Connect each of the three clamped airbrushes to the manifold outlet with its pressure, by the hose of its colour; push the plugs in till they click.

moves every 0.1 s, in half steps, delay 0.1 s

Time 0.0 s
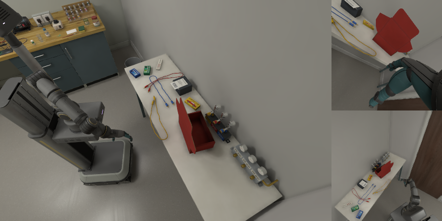C555 R428714354500600500600500505081t513490603i518589604m503590605e345635393

hold
R501494498
R501480498e500482500
R500462500e500464500
R502446501e497448500
R502438501e496446499
R503440500e497446500
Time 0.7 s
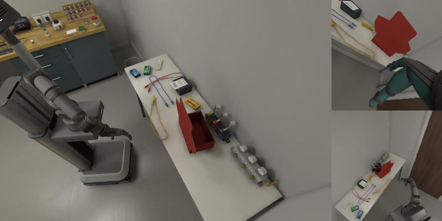C555 R428707354500600500600500505081t513490603i518589604m503590605e345628393

R501446498e500448500
R501458498e506448500
R500474500e506460500
hold
hold
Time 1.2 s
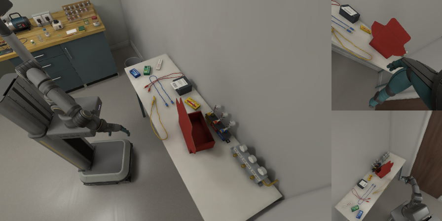C555 R428698354500600500600500505081t513490603i518589604m503590605e345619393

hold
hold
hold
hold
Ri501500500m501500500
Ri502500500m502500500
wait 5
R505504512500502503500t500504501i500492501m500495500
R511512530t500510501i500487501m500489500
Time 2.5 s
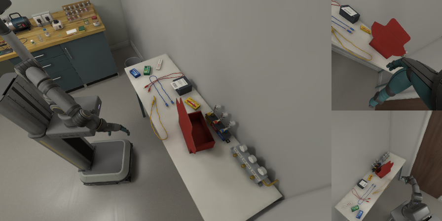C555 R428697354500600500600500505081t513490603i520589604m505589605e345619393

R519522558500504506500t500511501i500487500m500488500
R525530582501506508500t500513500i500489500m500488500
R530538601502508510500t500511500i500488500m500488500
R532544614502508510500t500511500i500488500m500488500
R533546622502508507500t500512500i500488500m500488500
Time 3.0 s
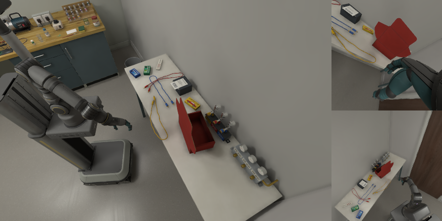C555 R432703369495600501600505501050t513507605i520568605m505571605e346619395

R533546625502506507500t500511500i500495500m500489500
R532544626503504505500t500509500i500496500m500495500
R530546625t500503500m500496500
R528546625504502501500t500499500i500499500m500499500
R525546626504502501500t500506499i500496500m500495499
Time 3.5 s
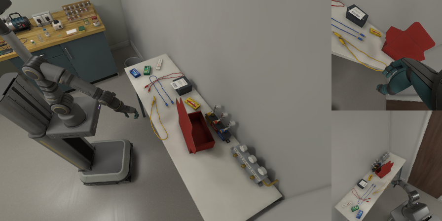C555 R439713396490599502599510498028t513519605i520559605m505559605e354619398

R523548624504502501500t500502500i500499500m500499500
R520552625t500506499i500497499m500497499
R516552626503504500500t500499500i500501500m500501500
R513550627501508498500
R511544627500510497500
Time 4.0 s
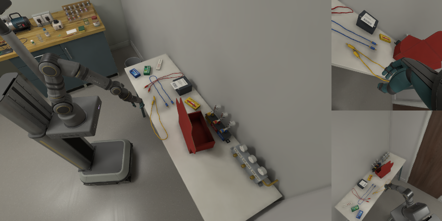C555 R443724423489599504599511496022t513522604i520557605m505557605e365624410

R509540628497512495500
R510534631498514493500
R511530632496514492500
R513530634496514492500
R514532632496514492500
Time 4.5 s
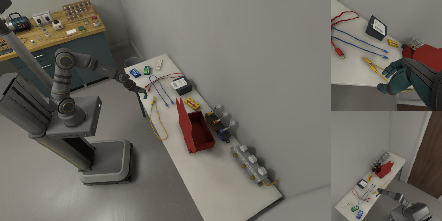C555 R446732451493600502599507487024t513521604i520558605m505558605e366634433

R512536631496514492500
R510540624498512493500
R509544607498510493500
R507546585500508494500
R506542555501506496500
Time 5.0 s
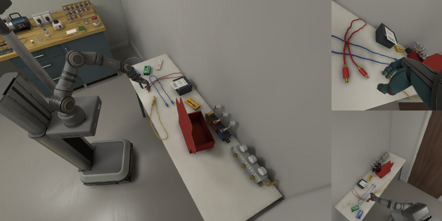C555 R448741477498600500597502478024t513521604i520558605m505558605e366651450

R504536529500504497500
R502524513
hold
hold
hold
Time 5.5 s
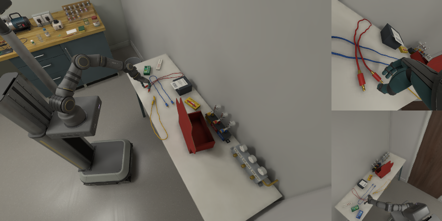C555 R449747483500600499597500475024t513521604i520558605m505558605e367657453

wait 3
R501498496
hold
R503498497
hold
hold
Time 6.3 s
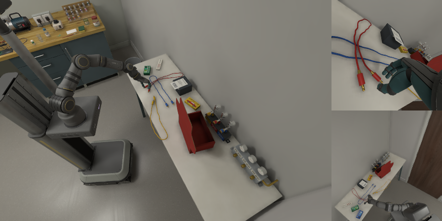C555 R449747483500600500597500475024t513521604i520558605m505558605e367656452

hold
R509506502
R518512510
R527522515
R528528516503500500500
R521530512
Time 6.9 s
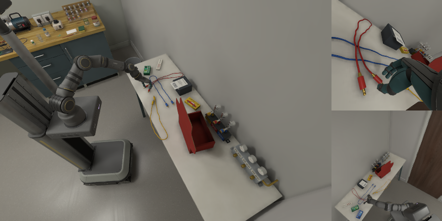C555 R452749485500600499597500475024t513521604i520558605m505558605e371661453

R512530508
R506526502
R503522500500500500500
hold
R501506498
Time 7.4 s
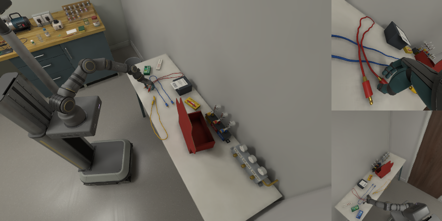C555 R454755486500600500597500475024t513521604i520558605m505558605e373666454

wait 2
Rt500502500i500498500m500498500
R500500497t500505500i500495500m500496500
Rm500496500
R498500499t500504500i500495500m500496500
Rt500504500i500495500m500496500
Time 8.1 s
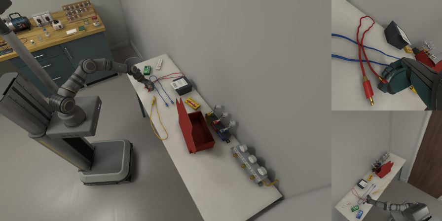C555 R454755486500600500597500475017t513524604i520554605m505554605e373666454

Rt500504500i500495500m500496500
Rt500504500i500494500m500496500
R501500498t500499500i500494500m501500500
Ri500493500m500501500
Rt500506499i500497499m500498499
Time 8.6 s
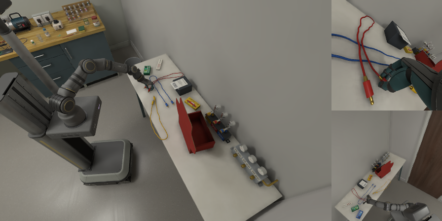C555 R454755486500600500597500475011t513526605i520548606m506551605e373666454

Rt501514496i499496497m499494498
R500498500t502519494i498494496m499492497
R500484500i498493496
R503464503501496498500t502517494i498491496m500492497
R508436515500486494500
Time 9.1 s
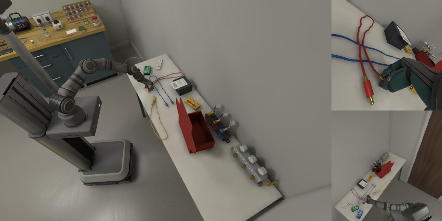C555 R454754486500600500597500475008t513529604i520548606m505550605e372665453

R515418529498476490500
R522410542498466487500
R527412549499460486500
R529416553500456484500
R530418554501454483500
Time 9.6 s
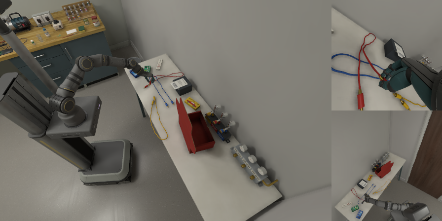C555 R459737494508600500600492496008t513529604i520547606m506550605e372657451

R529418556503454481500
R530420551503454481500
R529420556504454483500
R530422551506456484500
R528424550507458485500
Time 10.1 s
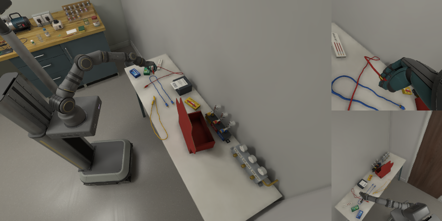C555 R465720506520598506593480529008t513529604i520547606m506550605e376653446

R525432542508462488500
R520448532506472490500
R514462520504480493500
R507480511
hold
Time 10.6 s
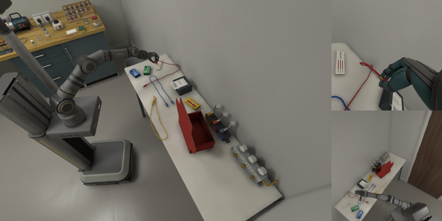C555 R470708515525596514582471549008t513529604i520547606m506550605e382653441

R500498500503498500500
R501498498
Rt503517494m499491496
hold
B501498501
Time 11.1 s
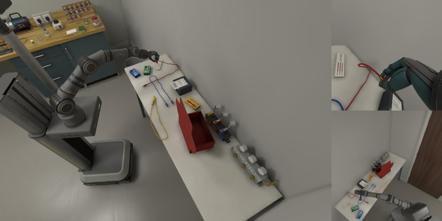C555 R470708515525595516581470550007t513528604i520547606m505549605e382653440

B505494503
B511488507
B516482510
B521476514
B526471517
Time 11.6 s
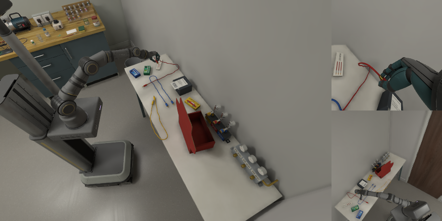C555 R473708513525595516580470552007t514528604i520547606m505549605e387653435

B531466520
B535462522
B538458524
B542454526
B545451529
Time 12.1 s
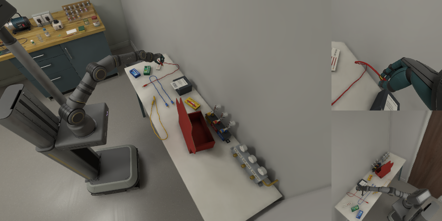C555 R482708506523595518576470558007t514528604i520547606m505549605e405653420

B547449530
B548448531
Rt501517494 B548447531
B549447531
B549447531
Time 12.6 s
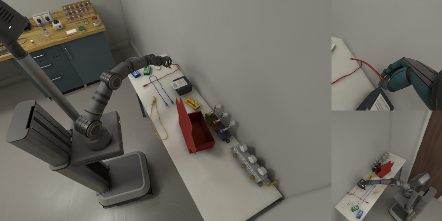C555 R496708497521595521569470566007t513528604i520547606m505549605e429653403

B548448530
B546450529
B543452528
B541455527
B538459524
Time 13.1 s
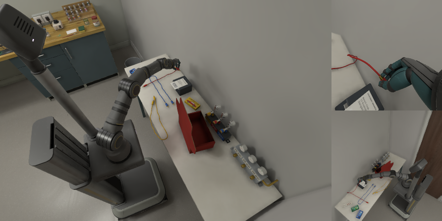C555 R511708490519595523561470573007t513528604i520547606m505549605e454653390

B534463521
B529467519
B524472516
B520478513
B515484510
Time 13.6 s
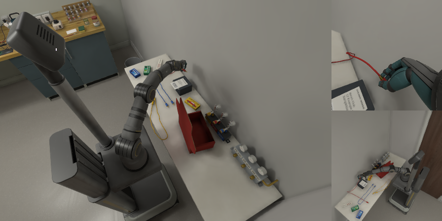C555 R522708486517595525556470577007t513528604i520547606m505549605e471653383

B509490506
B504495502
hold
hold
hold
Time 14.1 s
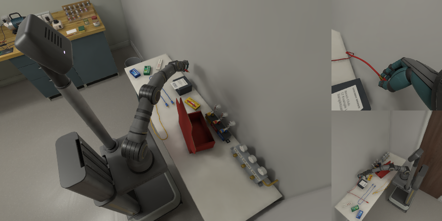C555 R524708485517595525555470578007t513528604i520547606m505549605e473653382

hold
R507496482497496500500
R514494465493492502500
R526492438486486504500
R534492413482480506500t500517494
